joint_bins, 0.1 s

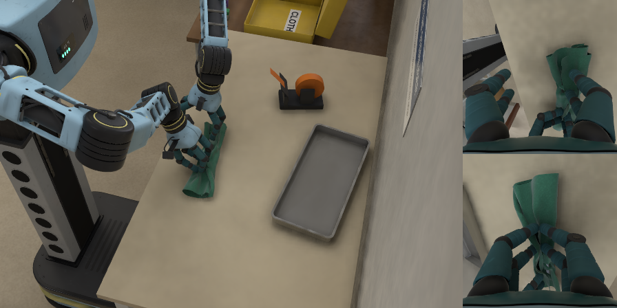R joints 86 17 -121 110 -132 69 112, 421 -32 33, 42 -2 -91, -91 4 -42, 0, tips 19 -8 131, 19 7 130, -19 8 131, -19 -7 131. L joints 74 36 -100 103 -93 73 64, 376 81 47, -21 -13 -97, 98 -6 -20, 88, tips 19 52 131, 19 -52 131, -19 -52 131, -19 52 131. Torso joints 809. Base. Camera 750 -859 1145, -18 61 -77, 96 28 0

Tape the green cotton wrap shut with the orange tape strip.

128 128 128 128 128 128 128 1 128 128 128 128 128 128 128 128 128 128 128 128 129 129 129 129 129 129 128 183 128 124 128 128 133 128 128 133 128 128 122 128 128 128 128 128
